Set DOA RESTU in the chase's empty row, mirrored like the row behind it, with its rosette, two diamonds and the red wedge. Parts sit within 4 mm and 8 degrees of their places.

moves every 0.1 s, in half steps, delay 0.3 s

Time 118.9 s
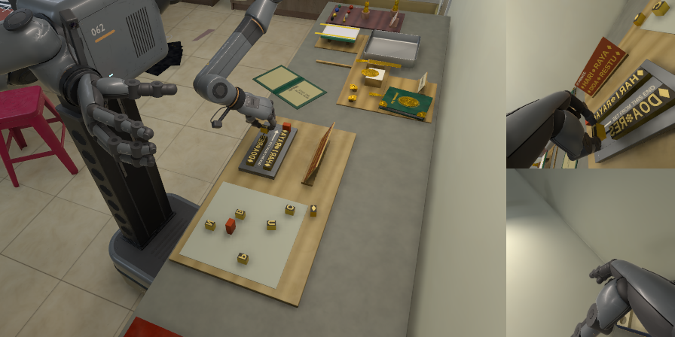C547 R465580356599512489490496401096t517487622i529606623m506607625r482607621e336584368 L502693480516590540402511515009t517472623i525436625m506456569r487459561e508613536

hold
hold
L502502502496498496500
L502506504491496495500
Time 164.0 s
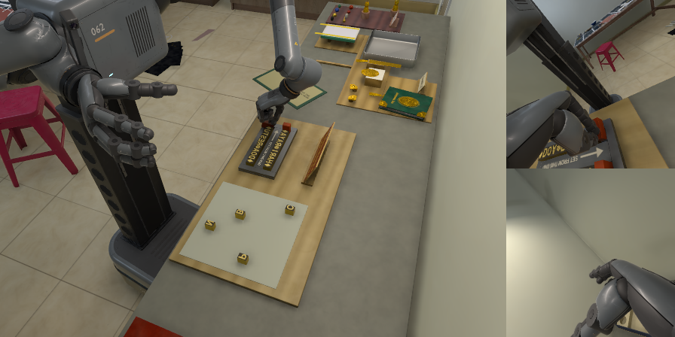C547 R465580356599512489490496401096t517487622i529606623m506607625r482607621e336584368 L506695490500600502599500489000t514463622i523453624m506456569r487459561e506595548

hold
L500496500t501497499i500497500
Li500497500
Li500497500
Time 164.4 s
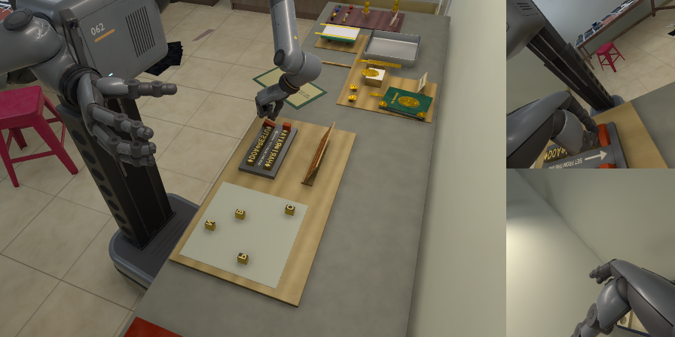C547 R465580356599512489490496401096t517487622i529606623m506607625r482607621e336584368 L506692489500600501599500489000t514463622i523453624m506456569r487459561e506594549

Li500497500
L503496510i500497500
L509490523i500497500
L509492523i500497500
L504500514i500497500
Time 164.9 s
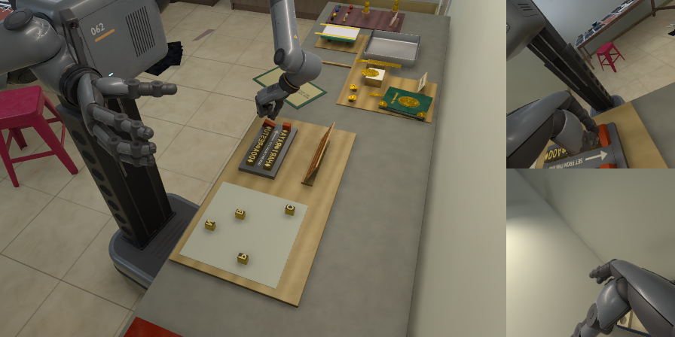C547 R465580356599512489490496401096t517487622i529606623m506607625r482607621e336584368 L506691491500600501599500489000t514463622i523453624m506456569r487459561e505593550

L500506502i500497500
L500506496t501497500i500497500
L497506492i500497500
L497506494i500497500
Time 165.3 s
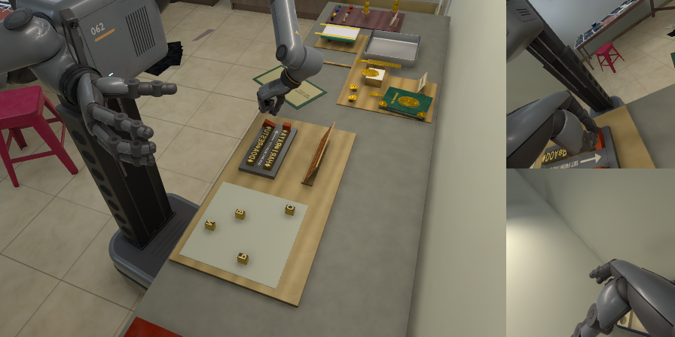C547 R465580356599512489490495401096t517487622i529606623m506607625r482607621e336584368 L507691493500600501599500489000t514463622i523453624m506456569r487459561e504592552

L497506494i500497500
L497506494i500497500
L499506494i500497500
L499506494i500497500
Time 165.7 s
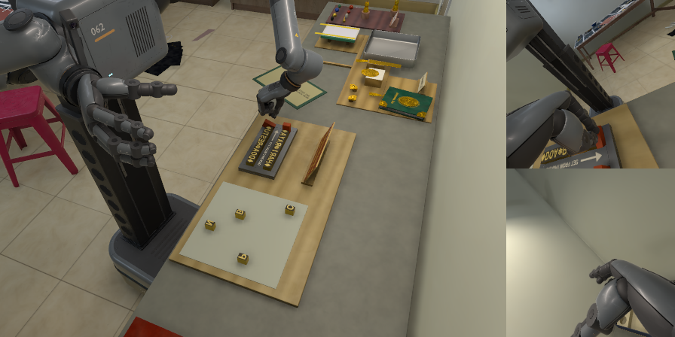C547 R465580356599512489490496401096t517487622i529606623m506607625r482607621e336584368 L506693492500600501599500489000t514463623i523453624m506456569r487459561e505593551

L497506494i500497500
L497506494i500497500
L497506494i500497500e505500489
L497506494i500497500
